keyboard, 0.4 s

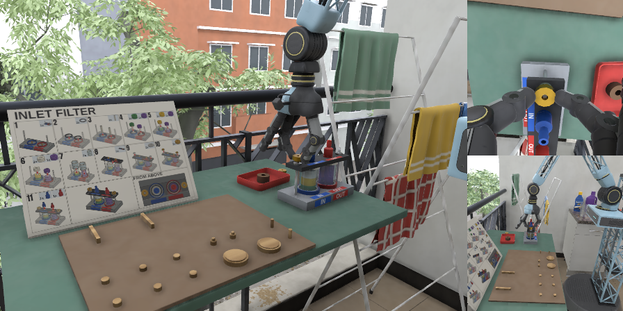R 177 237 890, 0 100 0, -61 0 79, 24, tips 0 -25 175, 30 106 172, 0 22 177, -30 94 176. Base. Camera 386, 0 27 96, 100 -2 0

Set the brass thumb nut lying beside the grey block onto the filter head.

> z4 thumb 0 -4 1 index 0 -2 1 middle 0 5 1 ring 0 1 0
